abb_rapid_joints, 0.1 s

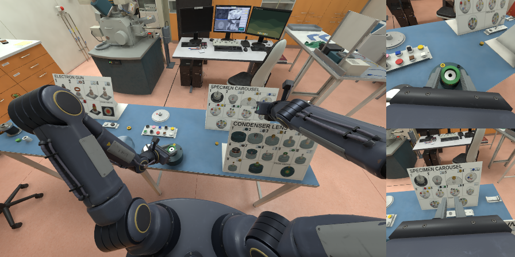R joints -45 3 -43 115 -62 14 -132, 535 -250 332, 82 0 -57, 0 -100 0, 18. L joints 16 32 -4 143 142 43 -18, 413 167 93, 70 -40 -59, -50 -86 0, 47. Torso joints 570. Base. Camera 48 8 729, 63 7 -77, 11 -99 0
T_ROB_R: MoveAbsJ [-44.8,3.2,-42.6,115.0,-62.4,13.6,-131.5], vmax, fine, tool0;
T_ROB_R: g_MoveTo 17.6;
T_ROB_L: MoveAbsJ [15.8,31.8,-3.7,142.8,142.0,42.6,-17.7], vmax, fine, tool0;
T_ROB_L: g_MoveTo 46.6;
Set_torso [570.5];
Set_base [0.0,0.0,0.0];

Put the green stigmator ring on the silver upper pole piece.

T_ROB_L: MoveAbsJ [16.1,33.3,-4.0,142.5,142.1,43.7,-18.5], vmax, fine, tool0;
T_ROB_L: g_MoveTo 36.6;
